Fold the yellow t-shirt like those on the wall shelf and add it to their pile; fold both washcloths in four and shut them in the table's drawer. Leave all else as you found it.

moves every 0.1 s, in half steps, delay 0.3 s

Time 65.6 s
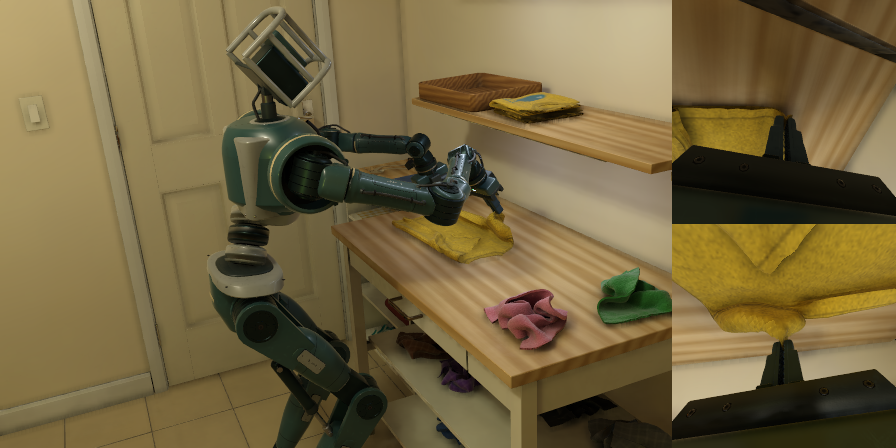C519 R599661720551581529450500587004e550625633 L567675773531594512589467532004e482620797

R464506487501516496500 L491500497505500487500
R464508489501516496500 L491502497505500487500
R464512487501516498500 L491504497505500487500
R466512487501516498500 L491504497505500487500
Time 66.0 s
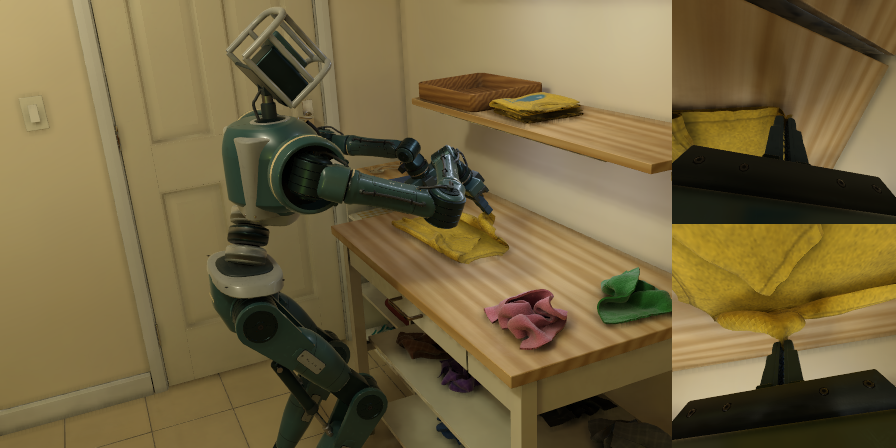C519 R591660717556579523462500592004e550625630 L565675772541590515584456531004e477621801

R467514490501516496500 L491504497506500485500
R467516490501516496500 L491504495506500485500
R470516489500516496500 L493504497505500487500e485502507
R474518490499514497500 L493506497504500489500
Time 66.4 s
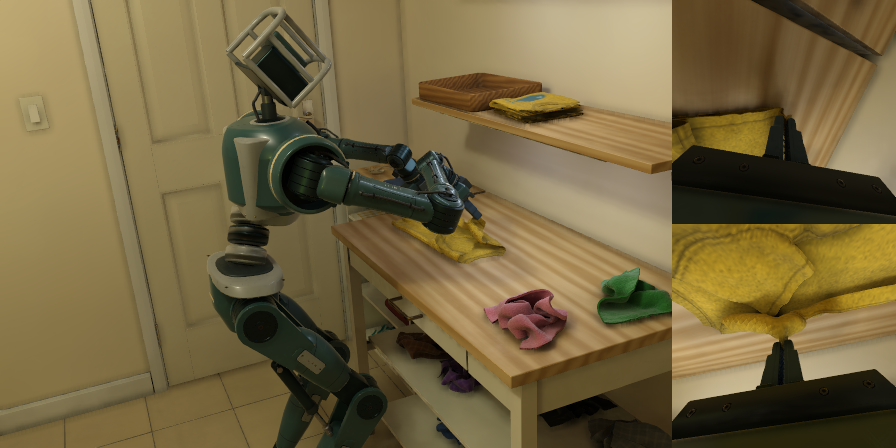C519 R583663714560578517473500596004e548629630 L563675771550584519579446529004e473622803

R475520493501514498500 L494506498504500489500
R477522493501514498500e494512511 L494508498504500489500
R479522494499512497500e496510511 L494506498504500489500
R482518496499512497500 L494506498502500490500
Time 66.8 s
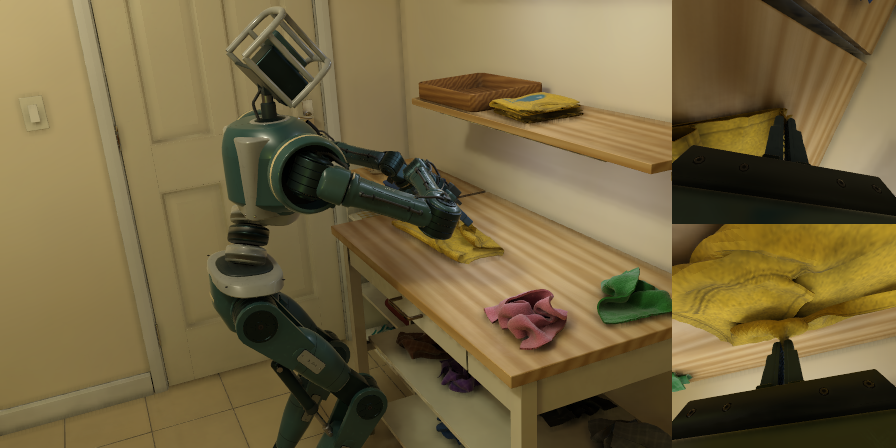C519 R577667711564576510484500599004e547632631 L561676771558578522574438527004e469624804

R486516497501510498500 L498506499501500492500
R491512497501506498500 L498504499502500494500
R494510498500504500500 L498504499
R496506499 L500502500501500498500
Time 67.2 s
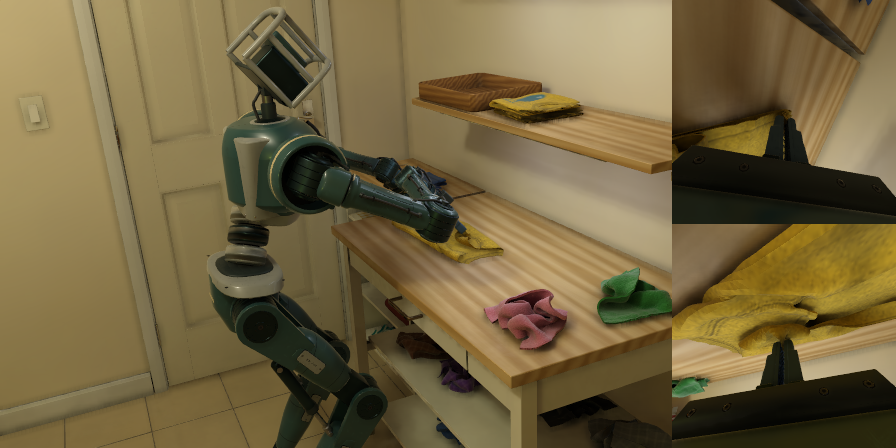C519 R573671710566575504494500600004e545635634 L560678770564573524568432526004e466626804

R498504499500502500500
hold
hold
hold
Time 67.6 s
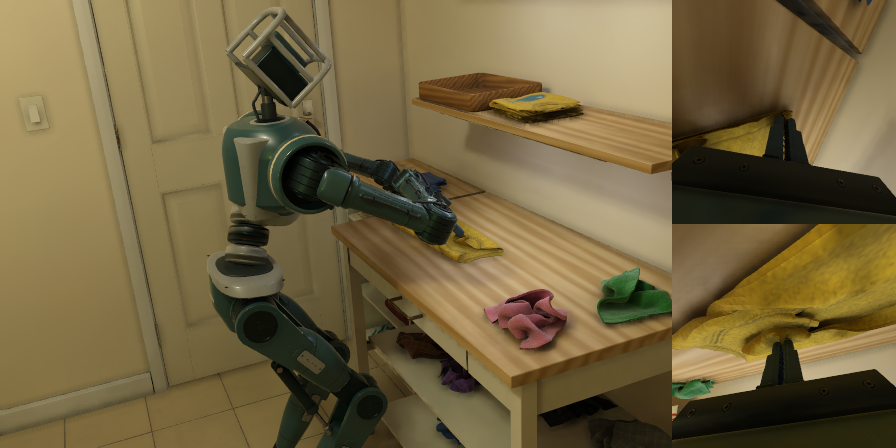C519 R572673710566575502496500600004e545637634 L560678770566571524567430525004e466627804

R500500496 L497500501
R498500493 L496498500
R495500490501500498500 L494498500
R495500490 L493498502503500499500
R496502488 L495498502
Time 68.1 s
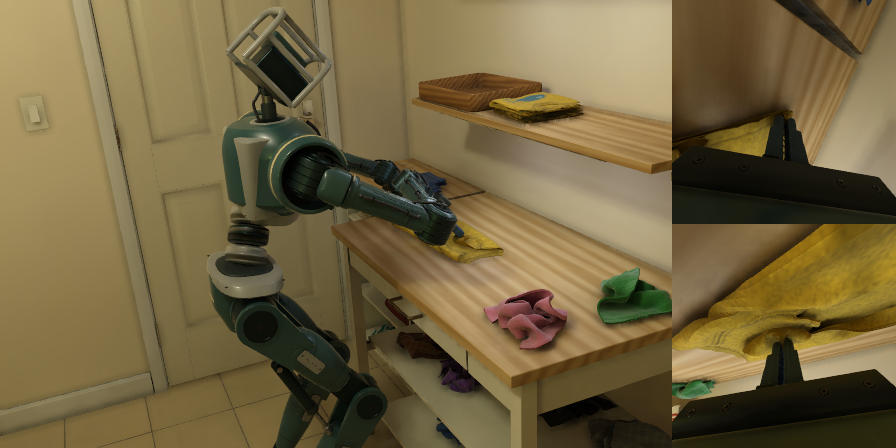C519 R572673709566575502496500600004e545637634 L559678770566571524567430525004e465627804

R497502490 L496498500
hold
R499500497
hold
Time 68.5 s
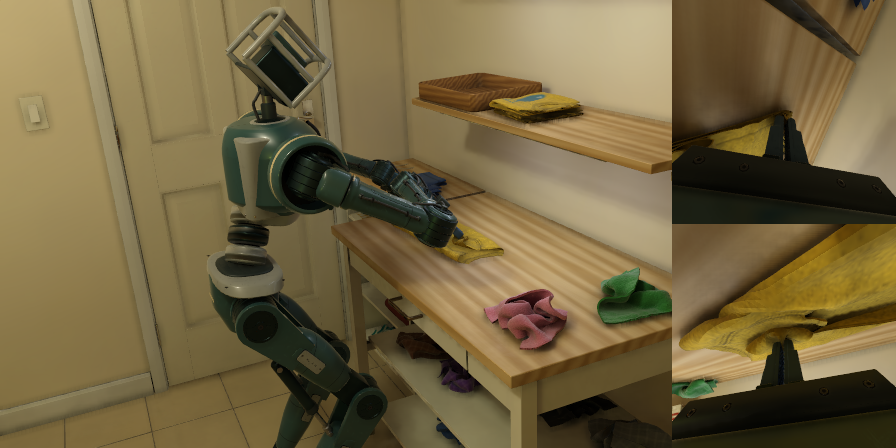C519 R571673707567574503496500600004e544637632 L558678771566571525566429524004e464627805

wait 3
L500500500499500502500
L500498500498500506510
L502494501497500509504
L504492501496500511506
